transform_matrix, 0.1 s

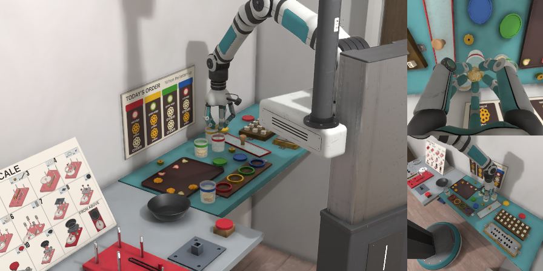R 702 -1 108, 0 0 -100, 62 79 0, 31, tips 0 -24 146, 24 -8 146, 14 19 146, -14 19 146, -23 -8 146. Base. Camera -1065 1154 971, 78 -48 -40, -53 -85 -1
matrix: -0.785 0.619 -0.001 0.702 0.619 0.785 -0.002 -0.001 -0.001 -0.002 -1.000 0.108; gripper: 0.031; thumb: 0.000 -0.024 0.146; index: 0.024 -0.008 0.146; middle: 0.014 0.019 0.146; ring: -0.014 0.019 0.146; little: -0.023 -0.008 0.146
base: 0.000 0.000 0.000

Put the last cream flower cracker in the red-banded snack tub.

matrix: -0.785 0.619 0.000 0.702 0.619 0.785 -0.002 -0.001 -0.001 -0.002 -1.000 0.108; gripper: 0.017; thumb: 0.000 -0.023 0.145; index: 0.021 -0.006 0.145; middle: 0.012 0.017 0.145; ring: -0.012 0.016 0.145; little: -0.020 -0.006 0.145
